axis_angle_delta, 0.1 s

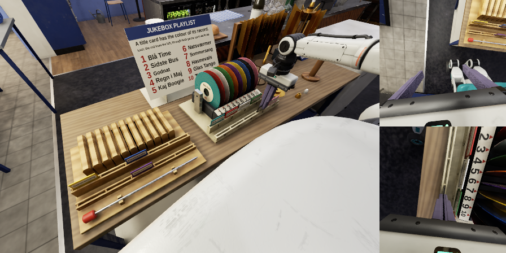R 317 -654 837, 0 0 -100, 100 -10 0, 2. L 270 280 1062, 0 0 -100, 12 -99 0, 128. Base. Head -41 49. Camera 129 -51 1298, 50 -43 -75, -65 -76 0

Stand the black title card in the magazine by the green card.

right position: 0.0 0.0 0.0; rotation: 0.01 0.00 -1.00 0.5; gripper: 1.3
left position: 0.0 0.0 0.0
base: 0.0 0.0 0.0
head: 0.0 -0.1
